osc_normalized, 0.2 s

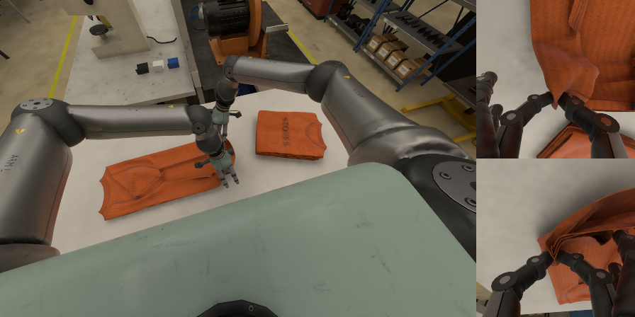R 587 -44 111, -2 34 -94, -100 0 2, 1, tips 0 -11 145, 23 77 145, 0 8 147, -23 77 145. L 389 -51 110, 1 -17 -98, 100 0 1, 1, tips 0 11 145, 23 -78 145, 0 -8 147, -23 -77 145. Base. Camera 116 -19 739, 42 -13 -90, -29 -96 0

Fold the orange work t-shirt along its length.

[-0.008, 0.137, 0.116, 0.017, -0.023, -0.001, 1.00, 0.000, 0.000, 0.000, 0.000, 0.000, 0.000, 0.000, 0.000, 0.000, 0.000, 0.000, 0.000, -0.006, 0.135, 0.112, -0.039, 0.009, 0.000, 1.00, 0.000, 0.000, 0.000, 0.000, 0.000, 0.000, 0.000, 0.000, 0.000, 0.000, 0.000, 0.000, 0.000, 0.000, 0.000]
